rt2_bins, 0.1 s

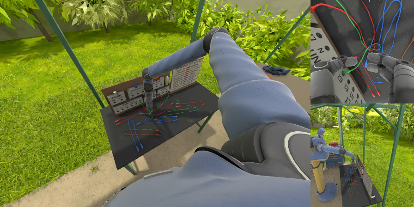R 756 -244 134, 8 -2 -100, -94 34 -8, 24, tips 0 -24 158, 15 23 160, -15 23 160. Base. Head -23 49. Camera 130 -38 910, 60 -26 -76, -40 -92 0

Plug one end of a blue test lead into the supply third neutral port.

0 126 145 125 127 126 145 214 128 128 128 128 128 128 128 128 128 128 128 128 128 128
